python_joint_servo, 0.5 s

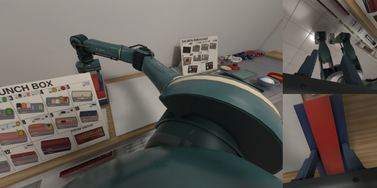R joints 89 35 -78 61 -96 99 -122, 591 -280 123, 0 1 -100, 53 85 1, 52. L joints 122 77 -92 132 -55 93 -126, 282 234 221, -4 -27 -96, -12 -95 28, 50. Torso joints 360. Base. Head -53 42. Camera 79 -67 445, 45 -59 -67, -80 -60 0
right.servo_j([1.548, 0.614, -1.357, 1.070, -1.677, 1.731, -2.138])
right.gripper.move(0.052)
left.servo_j([2.126, 1.343, -1.613, 2.311, -0.956, 1.627, -2.206])
left.gripper.move(0.050)
torso.move(0.360)
base.move(0.000, 0.000, 0.000)
head.move(-0.927, 0.733)

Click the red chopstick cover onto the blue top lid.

right.servo_j([1.599, 0.624, -1.341, 1.094, -1.655, 1.792, -2.121])
left.servo_j([2.126, 1.343, -1.613, 2.312, -0.956, 1.627, -2.205])
